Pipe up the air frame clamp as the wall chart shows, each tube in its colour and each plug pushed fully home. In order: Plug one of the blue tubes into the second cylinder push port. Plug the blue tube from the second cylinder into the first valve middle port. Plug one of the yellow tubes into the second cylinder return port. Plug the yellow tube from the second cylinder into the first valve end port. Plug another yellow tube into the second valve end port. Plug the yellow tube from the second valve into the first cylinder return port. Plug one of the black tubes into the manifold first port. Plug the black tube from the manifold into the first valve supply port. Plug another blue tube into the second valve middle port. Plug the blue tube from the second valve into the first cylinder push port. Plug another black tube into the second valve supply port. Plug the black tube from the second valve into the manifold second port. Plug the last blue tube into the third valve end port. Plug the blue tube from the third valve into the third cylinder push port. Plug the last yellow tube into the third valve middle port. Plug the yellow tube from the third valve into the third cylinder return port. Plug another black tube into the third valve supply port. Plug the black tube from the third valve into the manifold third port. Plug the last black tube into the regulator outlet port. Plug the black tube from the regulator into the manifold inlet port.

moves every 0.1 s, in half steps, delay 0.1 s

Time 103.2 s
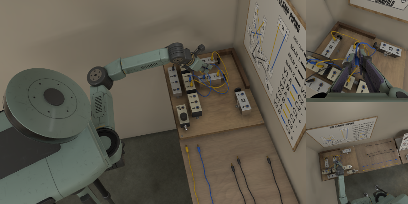C553 R534782517559575530548498412010e412758485

R488516641510530473500
R493540621506524477500
R493564597505518482500
R498570560503510490500
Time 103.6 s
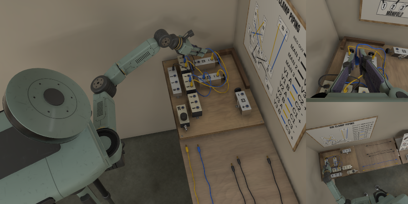C553 R531785546577561519526497404010e413775486

R500560532
R503532510
hold
hold
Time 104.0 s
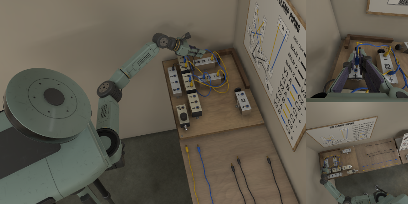C553 R531796554580557516522497402010e417783486

R500502498
R500504498
R500518500
R498530500
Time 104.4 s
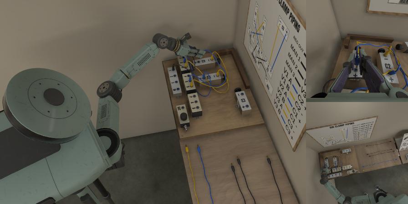C553 R531797554580558516522497402010e417783486

R498534500
R500528500
R500522500
R500518500
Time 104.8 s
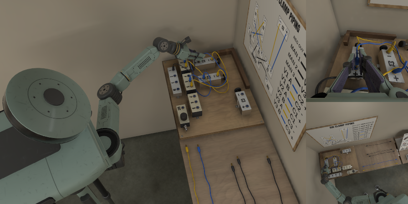C553 R531802554580557516522497402010e416786485

R494516498
R490510499
R484506495
R482508495498500502500
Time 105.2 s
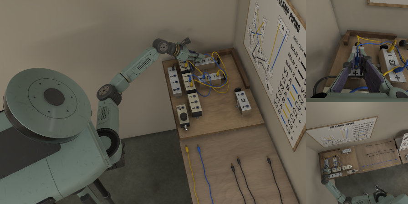C553 R530803554581556517522497402011e415788485

R486518497
R494526498498500502500
R496530500498500500500
R498528500500500496500
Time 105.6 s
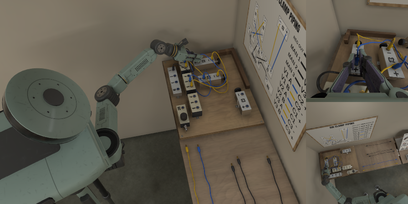C553 R528804554582555517522497403011e413789484

R500532500
R502532498
hold
hold
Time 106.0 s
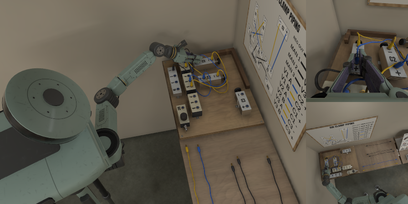C553 R527805554583553518522498403010e412792483

R504510500
R502500498
R502496498
hold
